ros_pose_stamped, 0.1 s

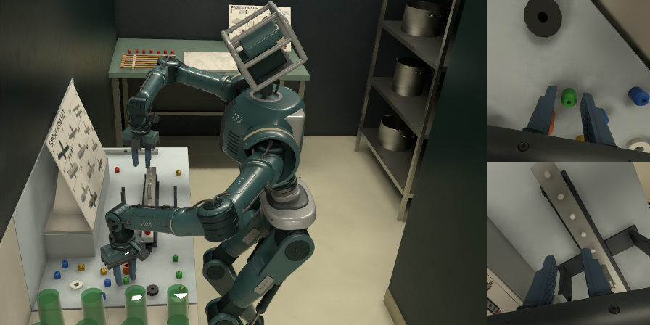R 418 -75 143, 0 0 -100, -95 31 0, 31. L 447 342 17, -1 0 -100, 86 51 -1, 31. Base. Camera 311 1460 1043, -13 -86 -50, -99 12 6
right_pose: {position: {x: 0.4175, y: -0.0752, z: 0.1433}, orientation: {x: 0.586, y: -0.811, z: 0.000, w: 0.002}}
right_gripper: {position: 0.0308}
left_pose: {position: {x: 0.4466, y: 0.3422, z: 0.0173}, orientation: {x: -0.494, y: -0.869, z: 0.002, w: 0.005}}
left_gripper: {position: 0.0307}
base: {forward: 0.0000, left: 0.0000, turn_left: 0.000}

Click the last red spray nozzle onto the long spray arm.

right_pose: {position: {x: 0.4414, y: -0.1316, z: 0.1313}, orientation: {x: 0.575, y: -0.818, z: 0.002, w: 0.008}}
left_pose: {position: {x: 0.4467, y: 0.3422, z: 0.0170}, orientation: {x: -0.494, y: -0.869, z: 0.001, w: 0.006}}
base: {forward: -0.0002, left: 0.0000, turn_left: 0.000}
